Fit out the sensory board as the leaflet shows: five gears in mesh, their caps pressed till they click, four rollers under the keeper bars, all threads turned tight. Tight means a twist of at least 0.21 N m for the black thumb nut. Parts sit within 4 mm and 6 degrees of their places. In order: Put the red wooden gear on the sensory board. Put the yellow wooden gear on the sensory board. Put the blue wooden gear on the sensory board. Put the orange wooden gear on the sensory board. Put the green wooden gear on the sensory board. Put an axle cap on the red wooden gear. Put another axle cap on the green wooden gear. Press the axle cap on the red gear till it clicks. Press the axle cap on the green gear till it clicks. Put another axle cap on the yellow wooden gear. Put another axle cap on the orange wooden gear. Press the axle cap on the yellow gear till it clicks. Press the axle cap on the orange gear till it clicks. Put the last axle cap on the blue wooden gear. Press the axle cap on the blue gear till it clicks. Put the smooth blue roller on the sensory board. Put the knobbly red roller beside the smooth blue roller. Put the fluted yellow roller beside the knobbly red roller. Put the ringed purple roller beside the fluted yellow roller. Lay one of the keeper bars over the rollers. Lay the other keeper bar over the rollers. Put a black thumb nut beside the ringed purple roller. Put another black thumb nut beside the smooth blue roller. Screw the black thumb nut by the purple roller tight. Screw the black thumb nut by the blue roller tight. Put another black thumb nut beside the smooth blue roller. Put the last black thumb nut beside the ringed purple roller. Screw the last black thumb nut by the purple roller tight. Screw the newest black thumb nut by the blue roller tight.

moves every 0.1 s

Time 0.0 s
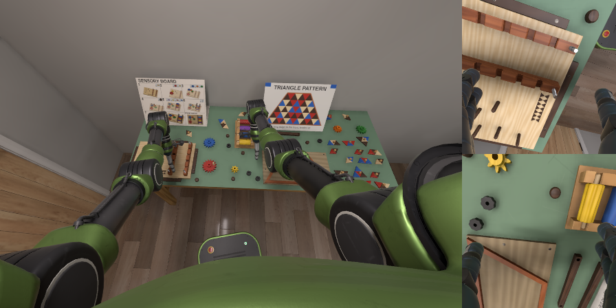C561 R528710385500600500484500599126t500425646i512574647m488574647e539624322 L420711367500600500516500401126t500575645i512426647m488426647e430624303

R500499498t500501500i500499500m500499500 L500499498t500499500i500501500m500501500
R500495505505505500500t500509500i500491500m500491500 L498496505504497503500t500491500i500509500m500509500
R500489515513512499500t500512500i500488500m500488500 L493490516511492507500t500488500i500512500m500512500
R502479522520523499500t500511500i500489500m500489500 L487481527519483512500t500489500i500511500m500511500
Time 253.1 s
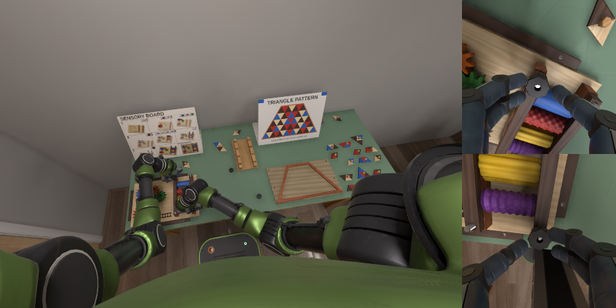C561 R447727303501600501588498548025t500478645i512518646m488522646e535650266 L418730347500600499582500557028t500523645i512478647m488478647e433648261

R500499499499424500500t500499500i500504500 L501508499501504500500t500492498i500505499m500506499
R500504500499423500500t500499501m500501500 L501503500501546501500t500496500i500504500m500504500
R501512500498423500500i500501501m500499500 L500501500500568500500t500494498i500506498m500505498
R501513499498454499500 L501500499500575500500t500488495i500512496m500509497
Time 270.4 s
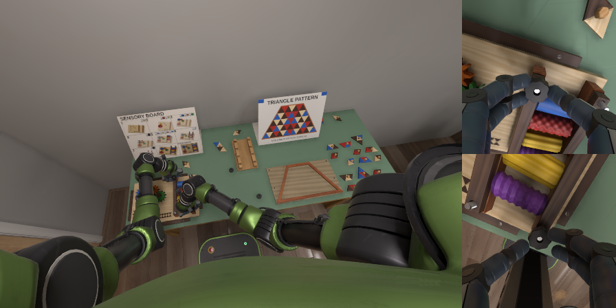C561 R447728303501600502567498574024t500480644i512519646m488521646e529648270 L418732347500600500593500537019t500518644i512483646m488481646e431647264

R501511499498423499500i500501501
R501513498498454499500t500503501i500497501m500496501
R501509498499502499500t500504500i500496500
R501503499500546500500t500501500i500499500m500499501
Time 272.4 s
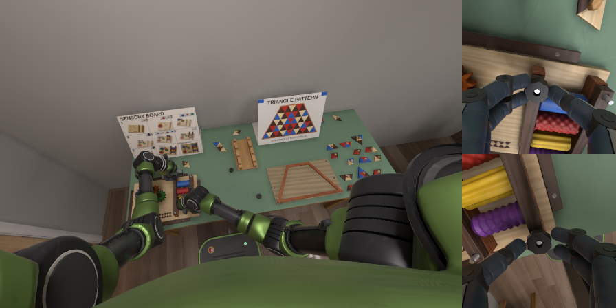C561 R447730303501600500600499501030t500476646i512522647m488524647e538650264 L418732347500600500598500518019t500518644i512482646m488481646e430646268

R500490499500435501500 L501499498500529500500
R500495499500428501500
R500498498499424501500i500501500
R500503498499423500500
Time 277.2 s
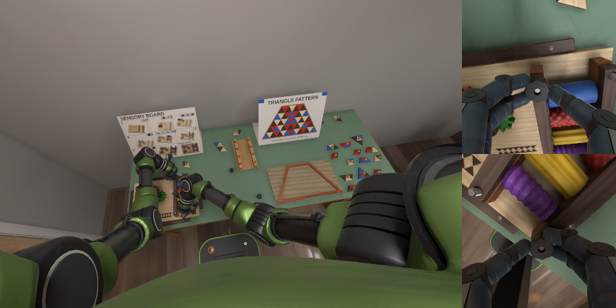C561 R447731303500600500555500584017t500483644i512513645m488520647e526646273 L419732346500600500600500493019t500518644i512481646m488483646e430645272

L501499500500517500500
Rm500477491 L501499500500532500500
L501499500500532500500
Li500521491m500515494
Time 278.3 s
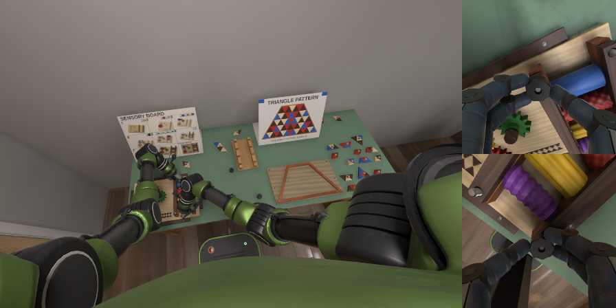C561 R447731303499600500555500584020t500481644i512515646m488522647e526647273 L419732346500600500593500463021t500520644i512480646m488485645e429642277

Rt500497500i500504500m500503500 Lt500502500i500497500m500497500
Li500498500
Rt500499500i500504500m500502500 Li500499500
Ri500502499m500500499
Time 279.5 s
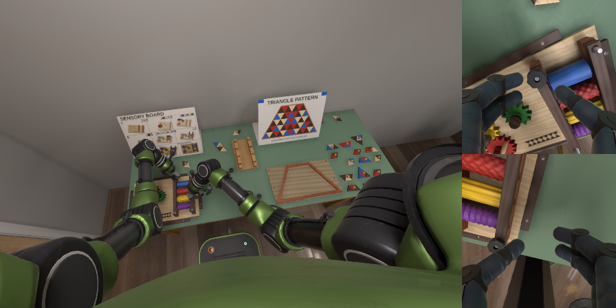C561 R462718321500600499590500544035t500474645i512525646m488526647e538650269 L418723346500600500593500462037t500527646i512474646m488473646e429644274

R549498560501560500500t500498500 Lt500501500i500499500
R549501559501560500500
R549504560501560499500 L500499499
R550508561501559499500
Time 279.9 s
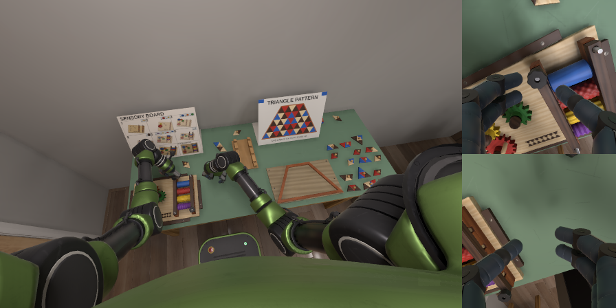C561 R479718342500600498597500477037t500472645i512526646m488526647e543651267 L418723346500600500593500462038t500528646i512473646m488473646e429644274

R549516559501556499500
R545528555502550499500
R536538544502538499500
R525542531502524499500
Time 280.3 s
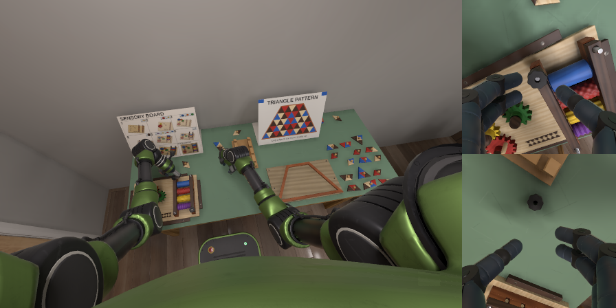C561 R494726361500600498567499426038t500472645i512526646m488527647e542650272 L418723346500600500593500462038t500528646i512473646m488473646e429644274

R515534518502513499500
R508521507
R503508502
hold
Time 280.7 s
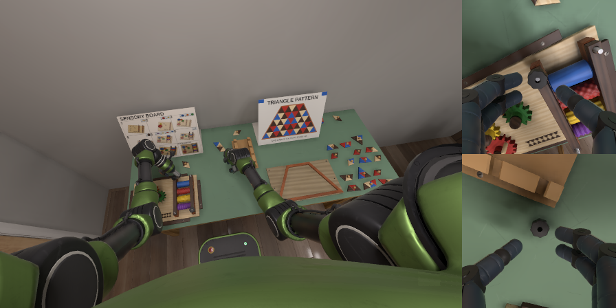C561 R498735365500600500558500419038t500472645i512526646m488527647e541649277 L418723346500600500593500462038t500528646i512473646m488473646e429644274

hold
hold
R501512499
R501523499
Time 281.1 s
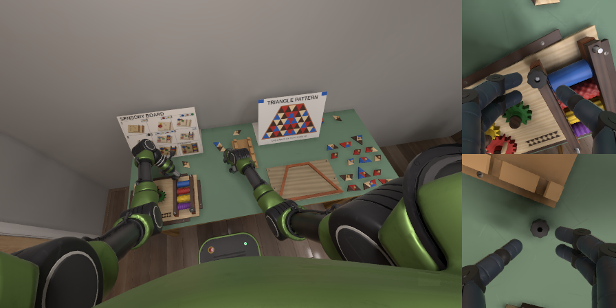C561 R497736365500600500558500419038t500472645i512526646m488527647e541649277 L418723346500600500593500462038t500528646i512473646m488473646e429644274

R501529499500500501500
R500527500t500504500i500497500m500495499
R500521499i500496500m500494499
R500515499500500500500t500504500i500496500
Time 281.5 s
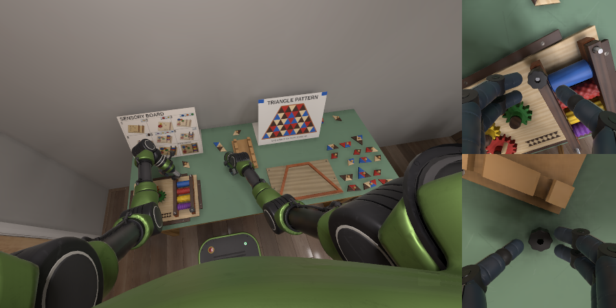C561 R498745365500600500558500419033t500475645i512525646m488524646e539647282 L418723346500600500593500462038t500528646i512473646m488473646e429644274

Rt500504500i500496500m500495500
R501503499t500504500i500496500m500496500
Rt500504500i500496500
Rt500501500i500500501m500499500
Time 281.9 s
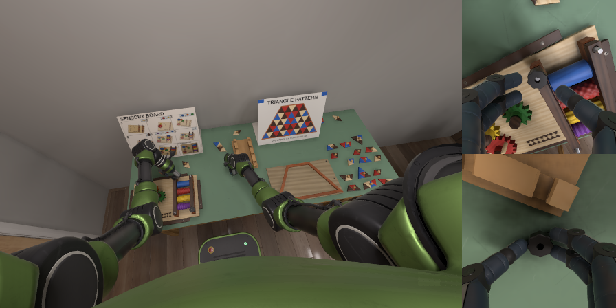C561 R498747365500600500558500419024t500478645i512520646m488519646e538647283 L418723346500600500593500462038t500528646i512473646m488473646e429644274

Rt500508497i500495498m500494498
R500499499t500515494i500489496m500488496
R500495499t500517493i500487495m500486495
R500488499i500487496m500486495
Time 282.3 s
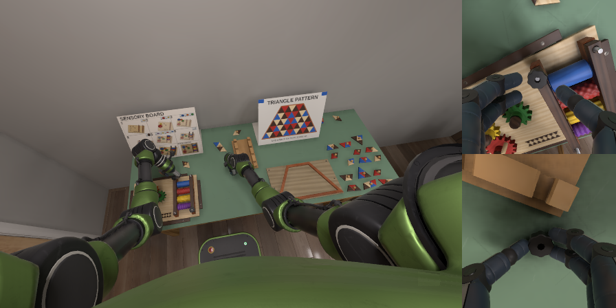C561 R498747365500600500558500419020t500481644i512519646m488518646e538647283 L418723346500600500593500462038t500528646i512473646m488473646e429644274

R501478499
R501469499
R501465499
R500465499
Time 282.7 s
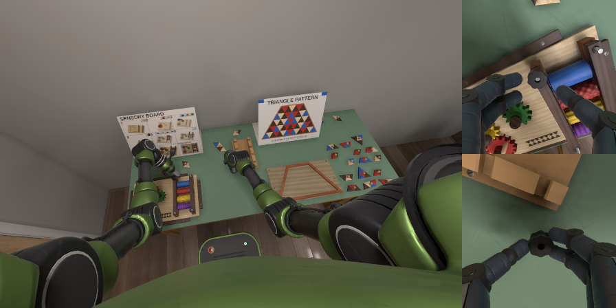C561 R498738365500600500558500419020t500482644i512519646m488518646e540648278 L418723346500600500593500462038t500528646i512473646m488473646e429644274

R500475499
hold
R501496499
hold
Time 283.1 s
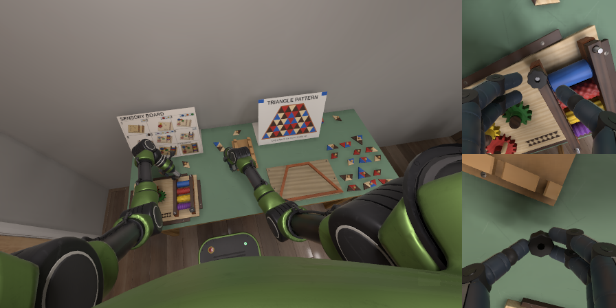C561 R497732365500600500558500419020t500482644i512519646m488517646e541649276 L418723346500600500593500462038t500528646i512473646m488473646e429644274

hold
hold
R501490503500491500500 L513499491500501500500
R503480507500482500500 L526499483500502500500
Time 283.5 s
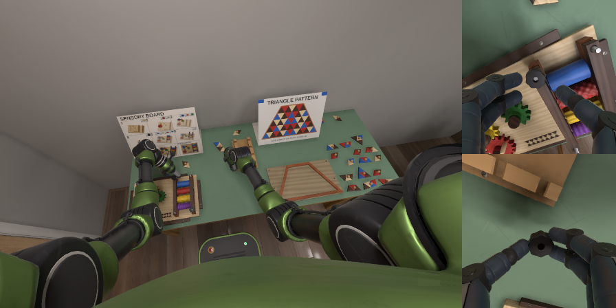C561 R498731366500600500562500422020t500482644i512519646m488517646e542649276 L420723345500600500592500462038t500528646i512473646m488473646e429644274

R504472511500472500500 L543499473500504500500
R505471512500466500500 L554499466500505500500
R506474516500461501500 L562499461500507500500
R507478522500458501500 L565499459500507500500
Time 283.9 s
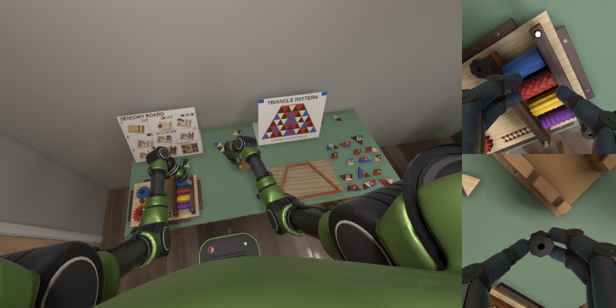C561 R499722370500600500588500452020t500482644i512519646m488517646e541648281 L438723335499600500590501456038t500528646i512473646m488473646e436649261

R509486528500456501500 L566500458500508499500
R510492532500456500500 L566500458500509499500
R511497534500463500500 L566500458500510499500
R511498532500472500500 L566500458500510499500
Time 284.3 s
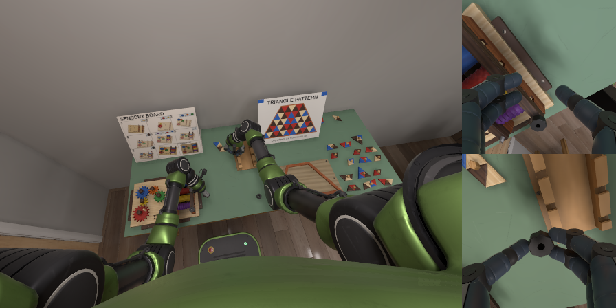C561 R503720381500600500600500497020t500482644i512519646m488517646e540642297 L460723321499600500585501447038t500528646i512473646m488473646e441651246

R508498521500483501500 L566500458500510499500
R504498510 L566500458500511499500
L566500458500511499500
L566500457500511499500
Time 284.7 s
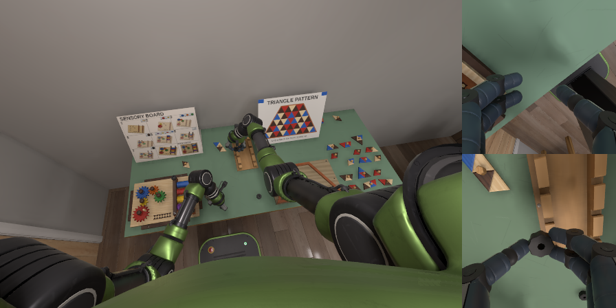C561 R504720385499600500600501508020t500482644i512519646m488517646e539636306 L482723307499600500577501437038t500528646i512473646m488473646e440651238

L566499458500511499500
Rt500514495 L566500458499510499500
L566500459499510499500
L567500459499510498500
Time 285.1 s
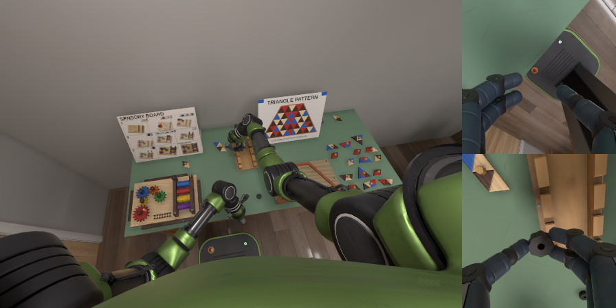C561 R504720386500600500600500508020t500481644i512519646m488517646e539636307 L504723293498600500569501428038t500528646i512473646m488473646e440651238

L567499459500510498500
L567500458500509499500
L567500458500508499500
L566500458499507499500
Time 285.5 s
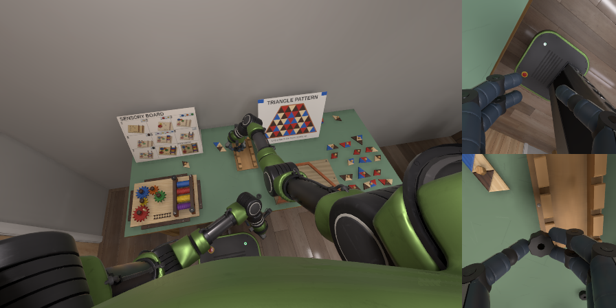C561 R504720386500600500600500508020t500481644i512519646m488517646e539636307 L527723279499600501561501421038t500528646i512473646m488473646e446651243

L565499460499506499500
L562499462499505499500
L554499467
R500499499 L543500474
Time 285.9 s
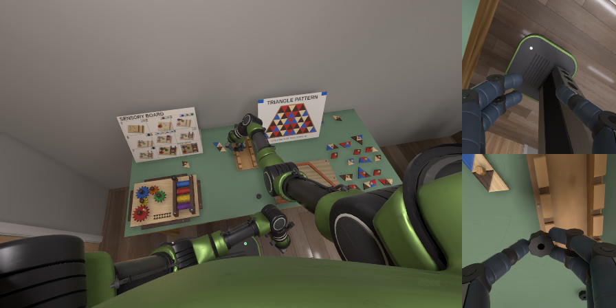C561 R504720386499600500600501508020t500481644i512519646m488517646e538636307 L546723266499600500557501418038t500528646i512473646m488473646e458649247

L526500484
L512499492
L503499497
hold
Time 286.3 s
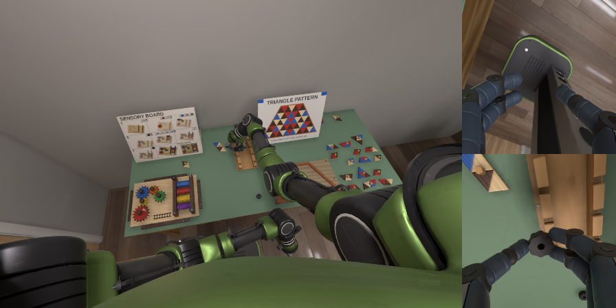C561 R504720386499600500600501508020t500481644i512519646m488517646e539636307 L551723264499600500557500418038t500528646i512473646m488473646e463648248

hold
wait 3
R499499498 L499500499
R498499498
Rt500513496m500486495
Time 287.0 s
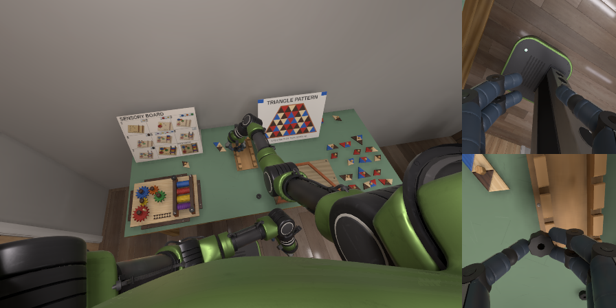C561 R504720385499600500600501508020t500481644i512519646m488517646e539636307 L551723264500600500557500418038t500528646i512473646m488473646e463648248

hold
hold
hold
Ri500489496m500488495 B500499503
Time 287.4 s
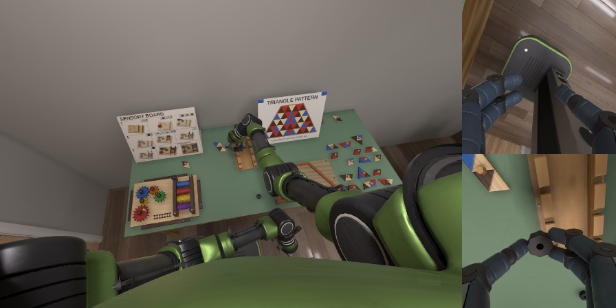C561 R503720385499600500600501508020t500481645i512518646m488517646e539636307 L551723264500600500557500418038t500528646i512473646m488473646e463648248

Rt500513496m500489496 B501496511
Rt500512496i500490496 B503491523
B505486536
Ri500491497m500490496 B506481548
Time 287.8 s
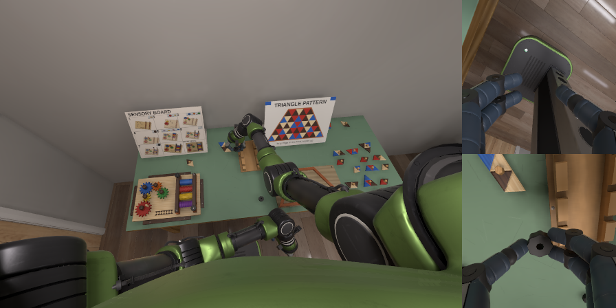C561 R504719386500600500600500508020t500480645i512518646m488517646e540636306 L552723264500600500557500418038t500528646i512473646m488473646e463648249

Rt500512496 B507477558
B509474566
L500500499 B510472573
B511471578
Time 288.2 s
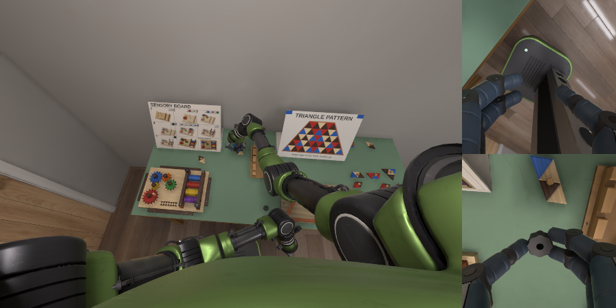C561 R503720386499600500600501508020t500480645i512518646m488517646e539636305 L551723264499600500557500418038t500528646i512473646m488473646e462648248

R499499499 B511470581
B511469581
B511469579
B511471575
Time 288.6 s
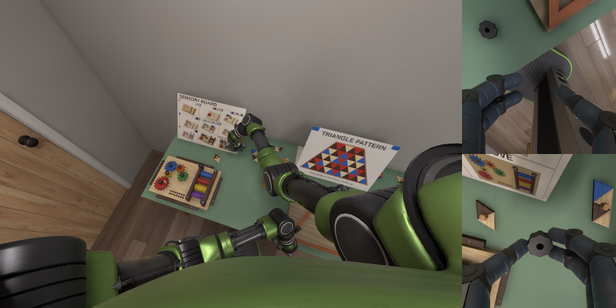C561 R503719386499600500600501508020t500480645i512518646m488517646e539636305 L551723264499600500557500418038t500528646i512473646m488473646e462648248

B510474570
B508477562
B506480553
B505484542
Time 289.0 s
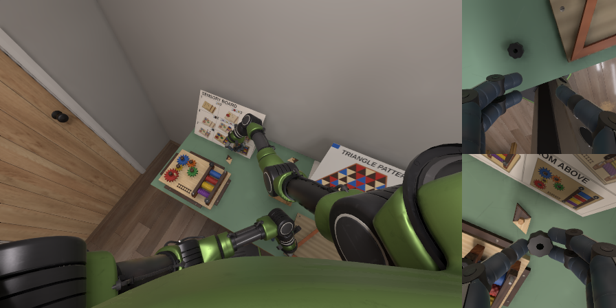C561 R503720385499600500600501508020t500480645i512518646m488517646e538636305 L551723263499600500557500418038t500528646i512473646m488473646e462648247

B504488530
B502493516
hold
hold
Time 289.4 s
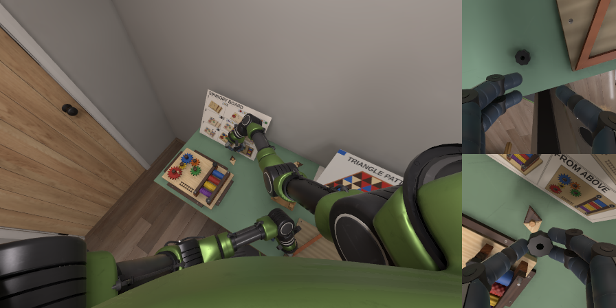C561 R503720385499600500600501508020t500480645i512518646m488517646e538637306 L551723263499600500557500418038t500528646i512473646m488473646e462648247

hold
hold
hold
hold
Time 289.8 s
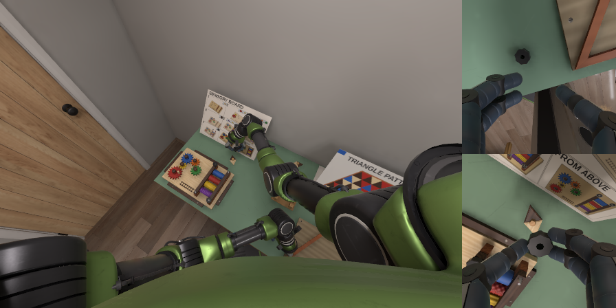C561 R504719385499600500600501508020t500480645i512518646m488517646e539637307 L551723264500600500557500418038t500528646i512473646m488473646e463648248

L498511508500493500500
L497523516500486500500
L495532522500481500500
L495531523501481499500
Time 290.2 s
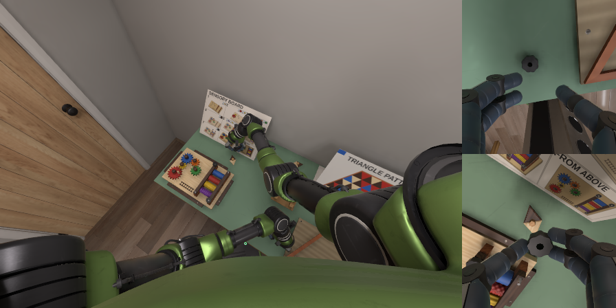C561 R503719385499600500600501508020t500480645i512518646m488517646e539637307 L550731269499600499568500427038t500528646i512473646m488473646e464648249

L496522516501487499500
hold
hold
hold
L499500499
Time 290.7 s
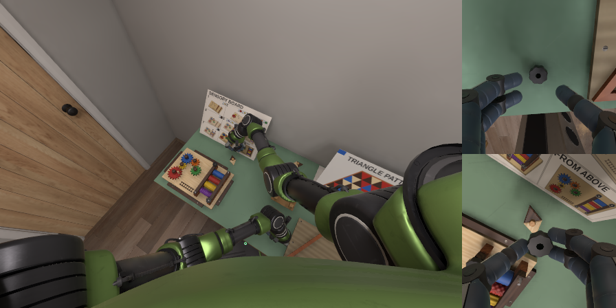C561 R503720385499600500600501508020t500480645i512518646m488517646e539637306 L550735272500600500574500433038t500528646i512473646m488473646e464648250

hold
L499506499
L500517499
L500526499
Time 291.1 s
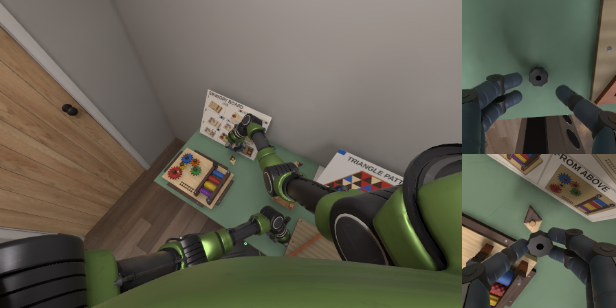C561 R504720385499600500600501508020t500480645i512518646m488517646e539637307 L550738272500600500574500433038t500528646i512473646m488473646e465647250

L500529498
L499524499t500495500i500508500m500505500
L499518499i500510500
L499511499t500495500i500504500
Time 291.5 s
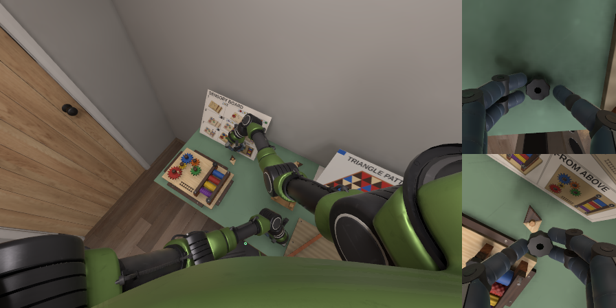C561 R503720385499600500600501508020t500480645i512518646m488517646e538637306 L550747272500600500574500433029t500524646i512479646m488477646e470645253

L499506499t500495500i500505500m500505500
Lt500495500m500505500
Lt500497499i500502500m500501500
Lt500491497i500507498m500506498
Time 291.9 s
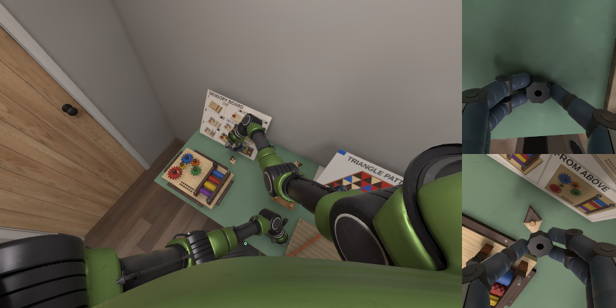C561 R504720385499600500600501508020t500480645i512518646m488517646e539637306 L550748272500600500574500433023t500521645i512481647m488480647e471645253

Lt500486494i500511496m500510496
L500497499m500511496
L499492499t500488496i500511496
L499484499i500512496
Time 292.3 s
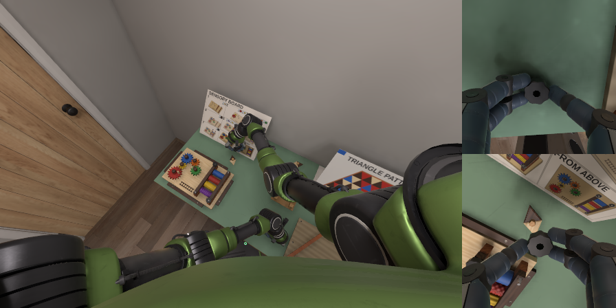C561 R503720385499600500600501508020t500480645i512518646m488517646e538637306 L550746272500600500574500433019t500518644i512482646m488482646e470645253

L499474499m500510497
L499467499
L500463499
L499470498
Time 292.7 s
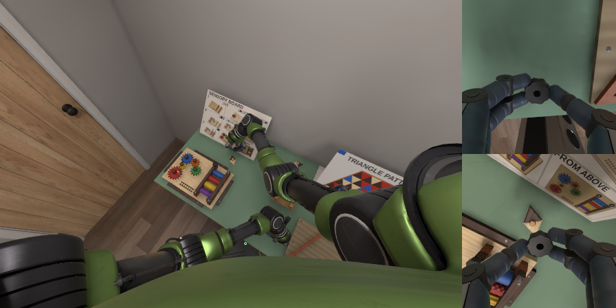C561 R504719385499600500600501508020t500480645i512518646m488517646e539637306 L550736272500600500574500433019t500518644i512482646m488482646e465647250

L499482498t500489496i500511496m500508497
Lm500507498
L500498499t500490497i500510497
hold
hold
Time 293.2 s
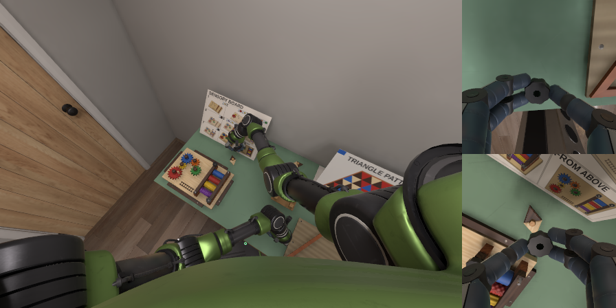C561 R503720385499600500600501508020t500480645i512518646m488517646e539637306 L550733272500600500574500433019t500518645i512482646m488483646e463648249

L498489507502496497500t500491497m500506498
L494479517504491495500
L479475529506483495500t500492497
R498499496500498500500 L462479537505475497500i500510497m500505499
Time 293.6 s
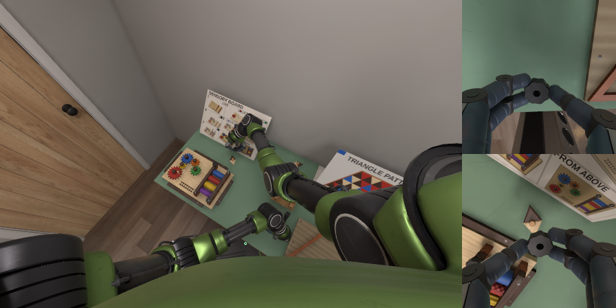C561 R503720385499600500600501508020t500480645i512518646m488517646e538637306 L548727277504600504580499440019t500518645i512482646m488483645e457649248

R496499486500488500500 L446487540503469500500
R493499474500475500500 L437492540502464502500m500504499
R491499465500461500500 L432496537500461503500
R490499462500452500500 L431498534500459503500t500493498i500509497
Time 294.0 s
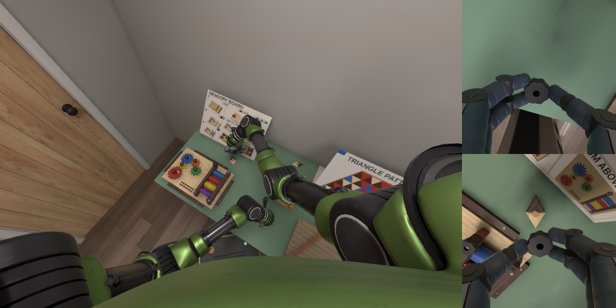C561 R502719379499600500595501531020t500480645i512518646m488517646e538638304 L529724291501600507597501475018t500518644i512482647m488483646e443651241

R491499462500447500500 L430500532499457503500t500494498m500503499
R491500463500446500500 L429500531499456502500
R491504463500445500500 L428501531498455501500
R491508462500447499500 L427500531499454500500
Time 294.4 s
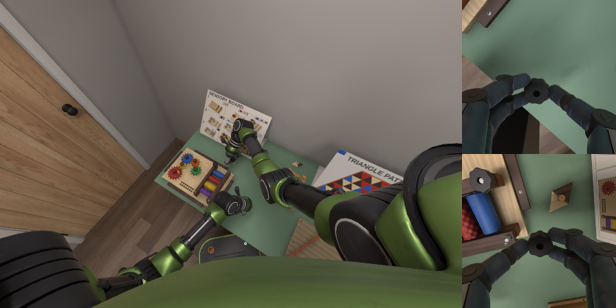C561 R499720367499600501559500581020t500480645i512518646m488517646e535639302 L505724302497600503597502525018t500518644i512482647m488484646e434651232

R492514464499455499500 L427500531499454499500
R493517468499466499500 L428499531500455499500
R495514478499480500500 L428500531500457498500
R498507488500490500500 L429500532501459498500
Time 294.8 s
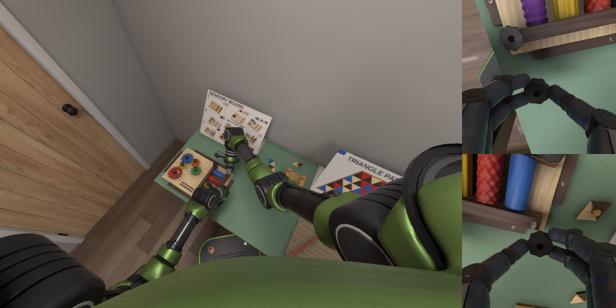C561 R497725356500600500518500598020t500480645i512518646m488517646e532640299 L481724313498600500571501570018t500518644i512482647m488484646e434650224

R500502497500497500500 L430500531502462499500
R500500499 L434501529502466500500
L443503524501473500500
R500499499 L455505519500481501500
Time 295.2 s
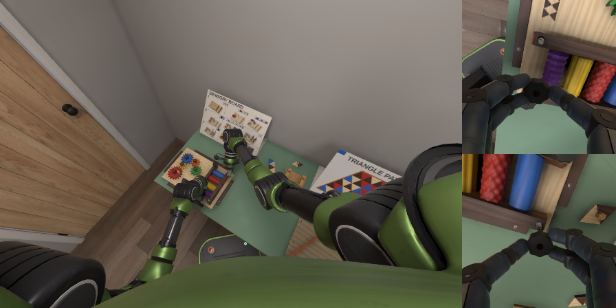C561 R496726355500600500515500599020t500480645i512518646m488517646e532640298 L459724323501600501537499593018t500518644i512482647m488484646e438650223

L471505511499489501500t500495499m500501500
hold
Lt500496499
Lt500497499i500507497m500499500
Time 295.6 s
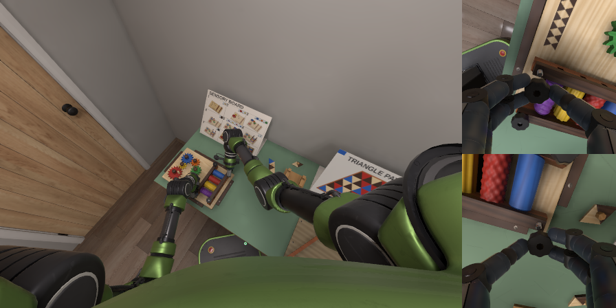C561 R496726355500600500516500599020t500480645i512518646m488517646e532640298 L451725326500600500528500596019t500519645i512482646m488483646e440650225

hold
Lt500497499i500506498
Lt500496499m500501500
Lt500495499i500507498
